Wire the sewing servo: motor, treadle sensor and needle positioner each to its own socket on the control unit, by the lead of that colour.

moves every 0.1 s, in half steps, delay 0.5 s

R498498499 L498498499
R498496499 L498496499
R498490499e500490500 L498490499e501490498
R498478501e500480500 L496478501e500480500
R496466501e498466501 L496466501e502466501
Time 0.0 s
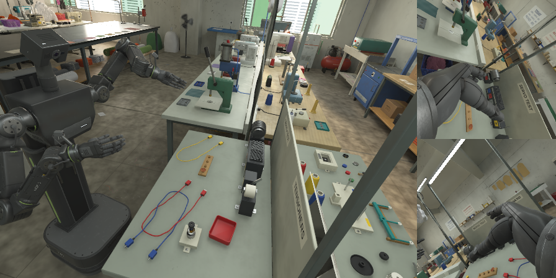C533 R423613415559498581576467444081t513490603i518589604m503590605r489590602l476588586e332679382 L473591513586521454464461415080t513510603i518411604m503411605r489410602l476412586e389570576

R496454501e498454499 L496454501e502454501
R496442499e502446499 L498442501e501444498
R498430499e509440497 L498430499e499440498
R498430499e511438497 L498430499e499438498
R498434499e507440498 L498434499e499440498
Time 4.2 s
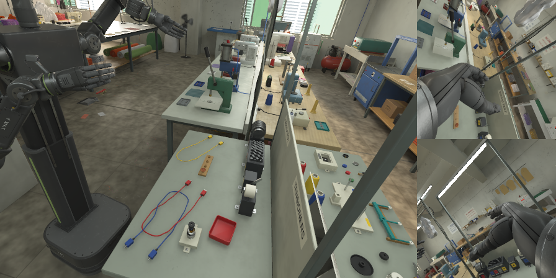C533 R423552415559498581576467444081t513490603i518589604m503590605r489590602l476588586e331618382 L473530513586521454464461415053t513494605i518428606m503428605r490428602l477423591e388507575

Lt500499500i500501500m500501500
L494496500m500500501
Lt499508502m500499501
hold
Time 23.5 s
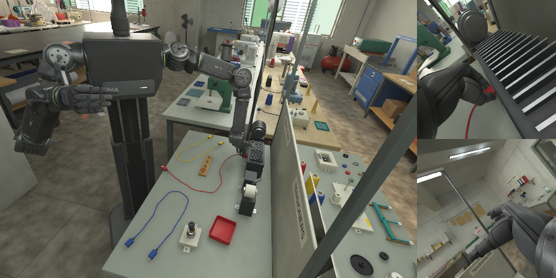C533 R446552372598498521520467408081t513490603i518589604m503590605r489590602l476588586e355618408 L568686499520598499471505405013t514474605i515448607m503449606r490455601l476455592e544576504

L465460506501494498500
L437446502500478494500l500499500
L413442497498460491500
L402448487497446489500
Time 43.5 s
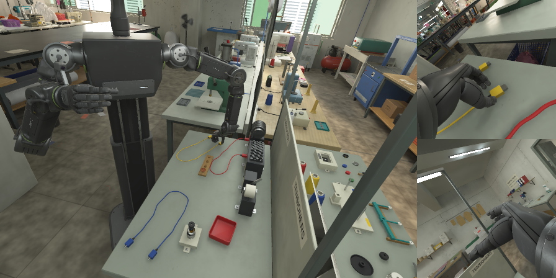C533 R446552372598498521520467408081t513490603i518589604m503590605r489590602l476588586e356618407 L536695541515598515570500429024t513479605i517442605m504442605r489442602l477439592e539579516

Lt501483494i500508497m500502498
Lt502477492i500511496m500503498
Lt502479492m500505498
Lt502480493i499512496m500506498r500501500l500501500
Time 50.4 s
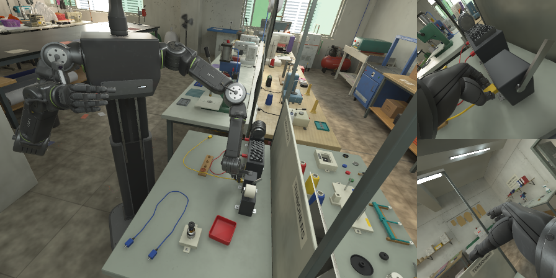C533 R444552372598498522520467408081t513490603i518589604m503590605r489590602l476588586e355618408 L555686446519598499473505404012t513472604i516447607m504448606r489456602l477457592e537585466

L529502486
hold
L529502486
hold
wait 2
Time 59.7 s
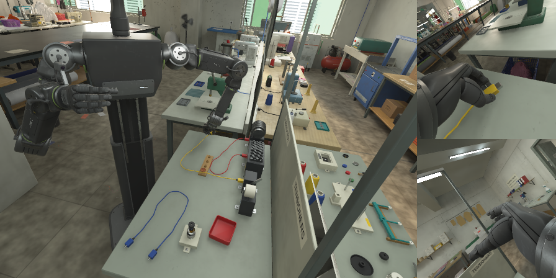C533 R446552372598498521520467408081t513490603i518589604m503590605r489590602l476588586e356618407 L522680544525595520558502419014t513474604i517448605m503448606r490454603l476453592e541569520

L530518352498558514500e506536425
L533528355496558520500e506528416
L542536360495554524500e506520418
L549540371494550525500t501483494i500511496e503516428
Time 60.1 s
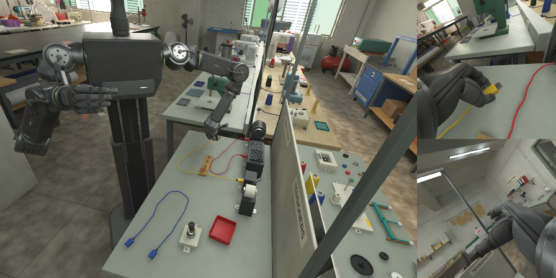C533 R446552372598498521520467408081t513490603i518589604m503590605r489590602l476588586e356618407 L528676520537592516531504405013t513474604i517448605m503448606r490454603l476453592e542573515

L556534396496538522500t501485495i500510497m501507497e502510446
L558528425495528515500t501483494i500511496
L544516457497516510500t501481493i499512496m500508496
hold
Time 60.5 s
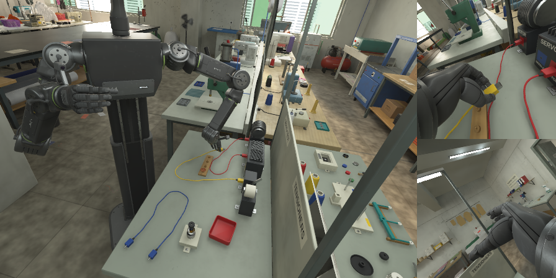C533 R446552372598498521520467408081t513490603i518589604m503590605r489590602l476588586e356618408 L533680497532595504500504400013t513474604i517448605m503448606r490454603l476453592e543579504

Lt501484495i499510497m500507497
Lt500487496i500509497m501506498
hold
hold
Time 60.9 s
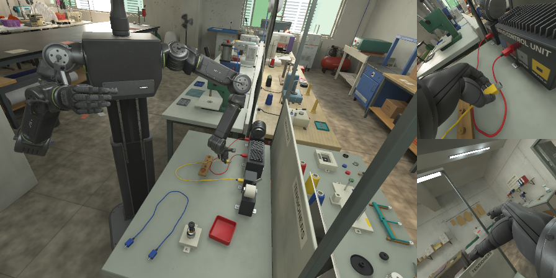C533 R446552371598498521520467408081t513490603i518589604m503590605r489590602l476588586e356618408 L541686480521598496479501402014t513475604i518448605m504448606r490454603l476453592e543582494

hold
L520498498502504499500
L540498493504508499500
L558498488504510499500
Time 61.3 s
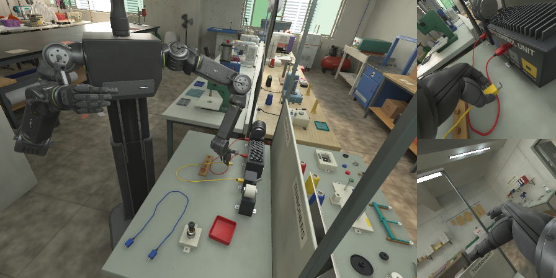C533 R446552372598498521520467408081t513490603i518589604m503590605r489590602l476588586e356618408 L543686479520598495477500403014t513475604i517448605m504448606r490454603l476453592e543582493

L565498486504510499500
L558498486
L549498490502506499500
L536498492
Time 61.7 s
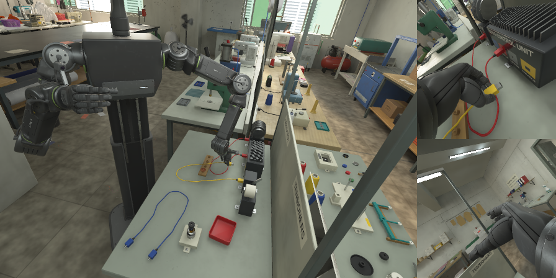C533 R446552372598498521520467408081t513490603i518589604m503590605r489590602l476588586e356618408 L545686478520598496476501403014t513475604i518448605m504448606r490454603l476453592e543582493

L525498495
L516498496500500500500
L511498497
L509498498
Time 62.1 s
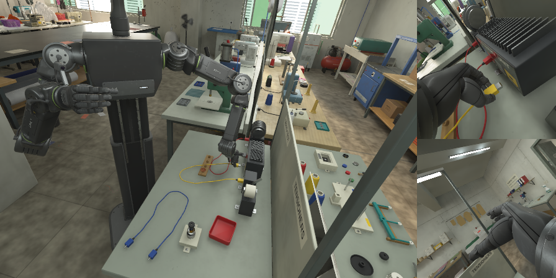C533 R446552372598498521520467408081t513490603i518589604m503590605r489590602l476588586e356618408 L554686476519598497471503404014t513475604i518448605m504448606r490454603l476453592e543581492

L509498498
L507498498
L507498498
Lt502485496m500507497
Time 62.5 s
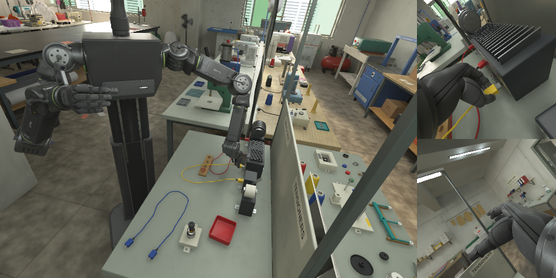C533 R446552372598498521520467408081t513490603i518589604m503590605r489590602l476588586e356618408 L558686475519598497470503405014t513475604i518448605m504448606r490454603l476453592e543581491

Lt502483495i500510497
Lt503481493i500511496m500508496
Lt503480493
hold
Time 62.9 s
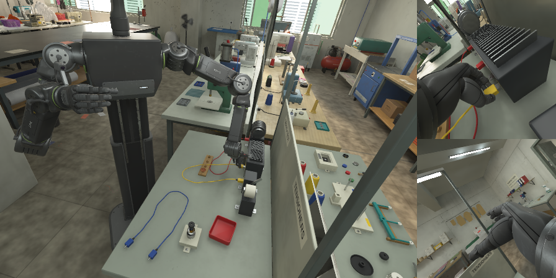C533 R446552372598498521520467408081t513490603i518589604m503590605r489590602l476588586e356618408 L560686475519598497470503405014t512475604i518448605m504448606r490454603l476453592e543581491

hold
L502498499t505468484i499519492m501512494
L503498497t508455468i498528485m501517491
L506498495t509453464i497529483m501518490r500506497
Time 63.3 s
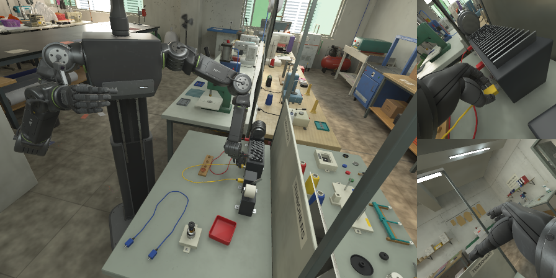C533 R446552372598498522520467408081t513490603i518589604m503590605r489590602l476588586e356618408 L560686475519598498470503405013t512475604i518448605m503449605r490454603l476453592e543581491

L507498492t509452463i495530483m500518491r501509496l500501500
L511498491i498531483m501519491r501508496l500502500
L516500490t509452463
L518500489t508452462i498532482m499520491l500502500
L523500486
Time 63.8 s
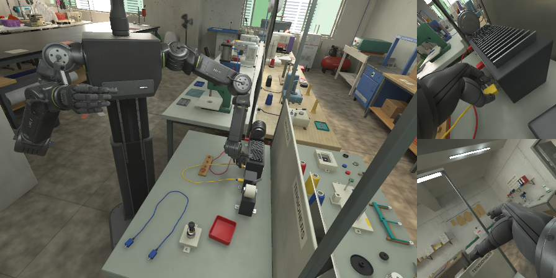C533 R446552372598498522520467408081t513490603i518589604m503590605r489590602l476588586e356618408 L560686475519598498471503405012t513473604i520448605m504448605r490454603l476453592e543581491

L525500485
L528500483t509451462i499534482m502520490l501501500
L528502483
hold
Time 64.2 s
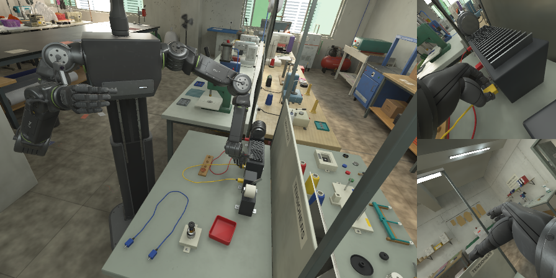C533 R445552372598498521520467408081t513490603i518589604m503590605r489590602l476588586e356618408 L561686474519598498471504405012t513473604i517448606m504449605r490456602l476454592e543581490

hold
hold
hold
L525502485
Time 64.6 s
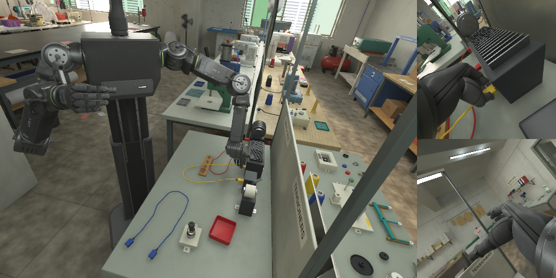C533 R445552372598498522520467408081t513490603i518589604m503590605r489590602l476588586e356618407 L562686474519598498471504404012t512473604i517447606m502449606r490456602l477456592e543582490

L527502485
L528502483
hold
Lt513451462i499536480m502522489l500501500
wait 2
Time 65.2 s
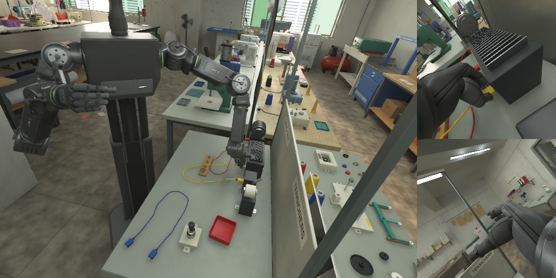C533 R444552372598498522520467408081t513490603i518589604m503590605r489590602l476588586e356618407 L562686473519598499471504404012t509472603i516447606m503448606r489455602l477456592e543582489

L530502484
L532502483
hold
hold
hold
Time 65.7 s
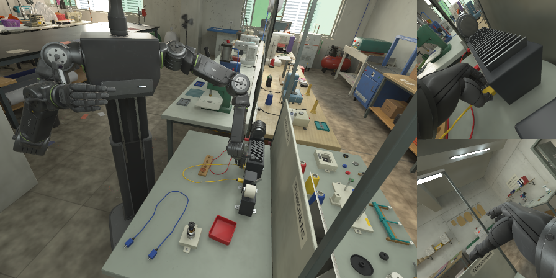C533 R444552373598498522520467408081t513490603i518589604m503590605r489590602l476588586e356618407 L563686473518598499471504404012t508472603i517446606m502448607r489455602l477457592e543582489

hold
L522500484t513453465i499534481m503522489r502508497
L516500488t512457473i499531485m503520491r501507497
L510502495t510462480i500527488m502518492r501506498
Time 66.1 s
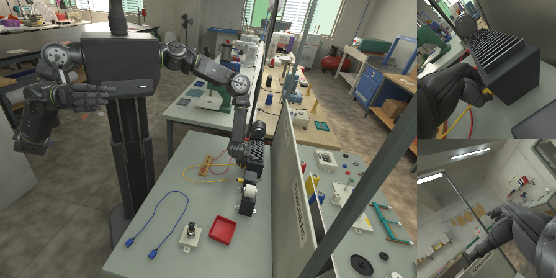C533 R444552373598498522520467408081t513490603i518589604m503590605r489590602l476588586e356618407 L564686473519598499471504404012t507472603i517447606m501447607r489454602l477457592e543582489

L504502501t509465483i500525490m503517493
L496502505t509467485i500524491l500501500
L490502505t509469486i501522492m505515494
L488502505t508470487r501505498
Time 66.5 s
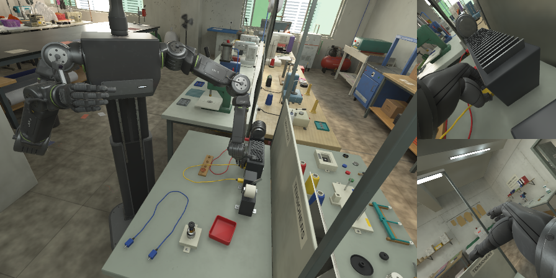C533 R444552373598498522520467408081t513490603i518589604m503590605r489590602l476588586e356618407 L564686473519598499471504404012t507472603i517447606m502447607r489453602l477457592e543582489

hold
Lt506470487i499520492
L493500502t505471488
hold
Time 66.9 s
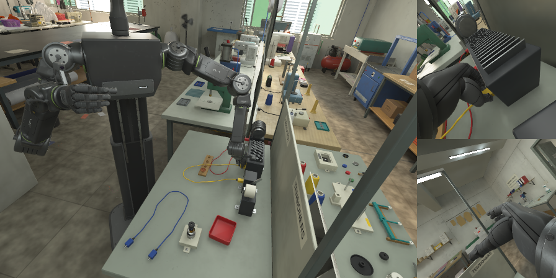C533 R446552372598498521520467408081t513490603i518589604m503590605r489590602l476588586e356618408 L564686474519598498471504404013t508473604i517447607m501448607r489454603l477457592e543582490

Li495519493
hold
Lt503471488i496518493m500512494
L496498501t503479492i499512495m500507496r500497500l498495501
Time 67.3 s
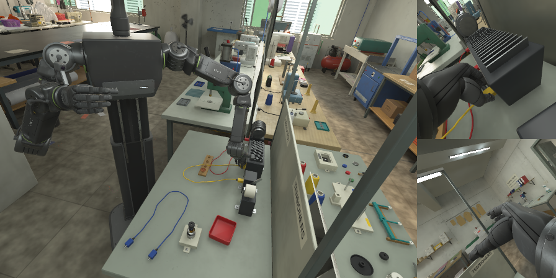C533 R446552372598498521520467408081t513490603i518589604m503590605r489590602l476588586e356618408 L563686474520598498470503405013t511474605i521448607m504449607r489455602l477458592e543581491

L496496501t501495498i500499498m500497498r499488501l498486501
Lt500507500i500491499m500490499r499486501l500480500
Lt500509500i499491499m500490499r500485500
Lt500510500i499492499m500492499l501492499
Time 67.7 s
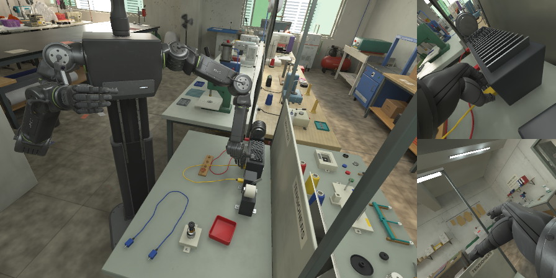C533 R446552372598498521520467408081t513490603i518589604m503590605r489590602l476588586e356618408 L563686474519598497470503405013t512475605i518448607m504449607r489456602l477458592e543581491

L495492503t500505500i499497500m500497500l501497499
L482476503t500501500
L465456500498502499500
L440444478491506502500m500501500
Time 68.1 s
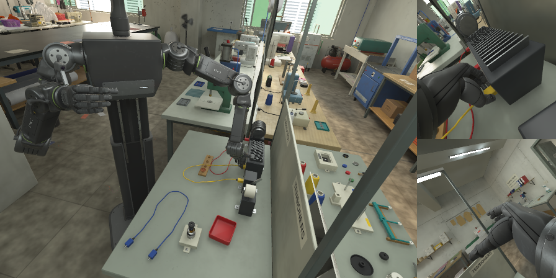C533 R446552372598498521520467408081t513490603i518589604m503590605r489590602l476588586e356618408 L562686474519598497470503405021t512477605i518443606m504443606r488445603l476442593e543581491

L419440449487512502500
L407446422482518503500e507476483
L402452402480522504500e505484462
L401462391478526504500e502490438
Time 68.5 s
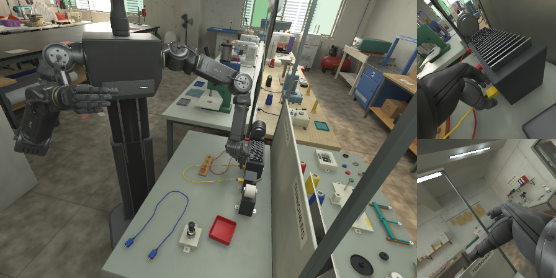C533 R446552372598498521520467408081t513490603i518589604m503590605r489590602l476588586e356618408 L561684474519598497470503405033t512484605i517438606m504438606r489438602l477437592e543581492

L402468387480530504500e498496429
L402472387480534502500e494498417
L402476387482536503500e487500404
L402480389485538502500e480500394
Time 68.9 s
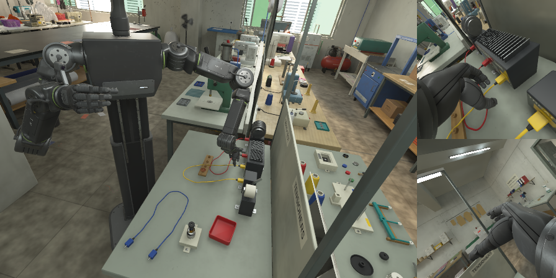C533 R446552372598498521520467408081t513490603i518589604m503590605r489590602l476588586e356618408 L549675466518598489464496407032t512483605i517438606m504439606r489438602l477437592e545576494

L400484389487542502500e472498385
L397486390489546501500e463498380
L395488391490550499500e449492370
L395492391492556498500e434482359
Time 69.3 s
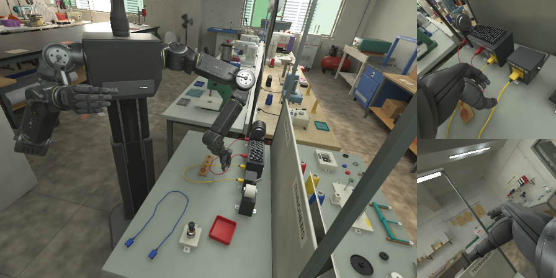C533 R446552371598498521520467408081t513490603i518589604m503590605r489590602l476588586e356618408 L534671448513596476450486415032t512483605i517438606m504439606r489438602l477437592e545575484

L395494391495560496500e421478359
L397498390498562493500e413484372
L399502390499564489500e410496389
L404506390502566488500
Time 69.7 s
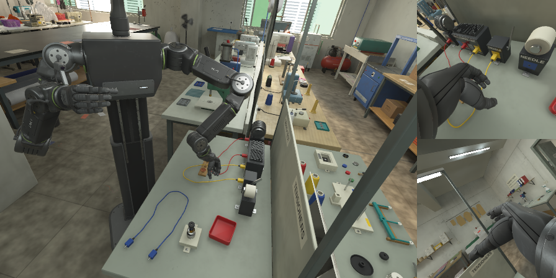C533 R446552372598498521520467408081t513490603i518589604m503590605r489590602l476588586e356618408 L518668430506594467432480430032t512483605i517438606m504439606r489438602l477437592e541575467

L406508388502568488500
L412510388504570487500
L419512388504570487500e416516446
L423514387505570485500
